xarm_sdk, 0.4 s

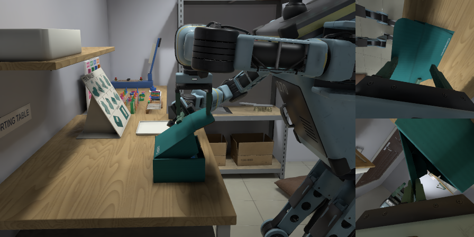R 451 -84 133, 15 98 -12, -55 -2 -83, 7. L 413 11 196, 1 0 -100, 100 4 1, 83. Base. Camera 477 1060 439, -1 -97 -25, -100 1 -1
right.set_servo_cartesian([450.8, -83.6, 132.8, -98.3, 32.6, -13.1])
right.set_gripper_position(53)
left.set_servo_cartesian([413.4, 10.8, 196.2, 179.5, 0.0, 92.3])
left.set_gripper_position(644)
base.move(0.0, 0.0, 0.0)

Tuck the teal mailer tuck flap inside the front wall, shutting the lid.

right.set_servo_cartesian([451.4, -83.4, 133.9, -97.6, 32.8, -12.9])
right.set_gripper_position(43)
left.set_servo_cartesian([400.4, 9.8, 156.2, 175.2, 0.4, 92.4])
left.set_gripper_position(621)
base.move(0.0, -0.2, 0.0)
